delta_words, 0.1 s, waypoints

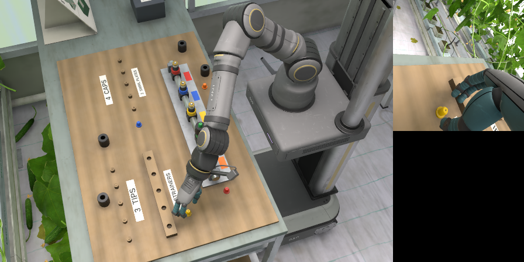R -20 1085 501, 0 100 0, -67 0 -74, 35, tips 12 15 104, 20 62 105, 5 63 105. Base. Camera 1135, 0 82 57, 100 0 0

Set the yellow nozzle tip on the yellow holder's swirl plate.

R down 3 near 3 tipaway 0 open 1t499499500m500500500 B500500500
